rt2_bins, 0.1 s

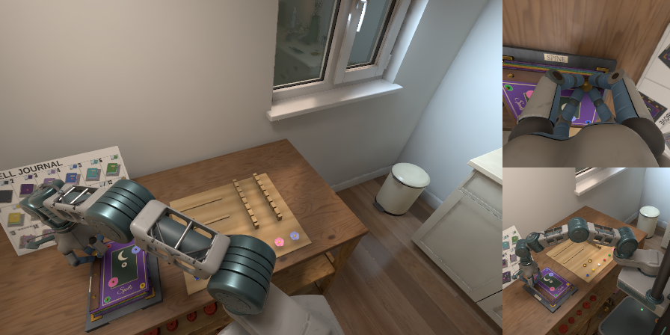R 523 498 80, 0 0 -100, 82 -57 0, 17, tips 0 -18 157, 19 0 157, 0 18 157, -18 0 158. Base. Camera 18 136 794, 69 -24 -69, -33 -94 0

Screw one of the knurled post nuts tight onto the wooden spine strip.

0 128 128 127 128 128 83 251 128 128 128 128 128 128 128 128 128 128 128 128 128 128 128
